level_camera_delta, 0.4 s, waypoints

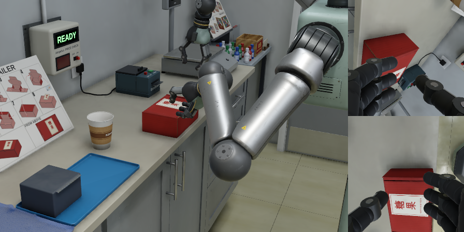R 84 480 1754, -17 98 7, 91 19 -38, 45, tips 0 -32 145, 23 31 147, 0 31 147, -23 31 147. L 25 535 1429, -50 57 65, -75 -66 0, 23, tips 0 21 145, 23 -20 147, 0 -20 147, -23 -20 147. Base. Camera 1598, 1 37 93, 100 -2 0

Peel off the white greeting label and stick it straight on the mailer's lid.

done
